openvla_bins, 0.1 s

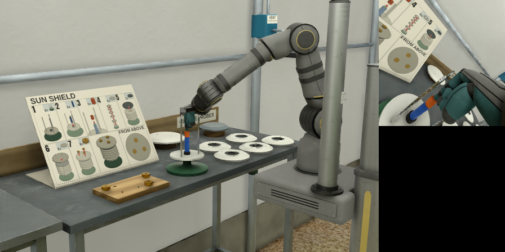R -6 9 1635, -12 86 49, -31 -50 81, 0, tips 17 37 68, 14 40 104, 5 37 62. Base. Camera 1355, 0 -98 -22

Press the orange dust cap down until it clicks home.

128 127 128 128 128 128 0 128 128 128 128 128 128 128 128 128 128 128 128
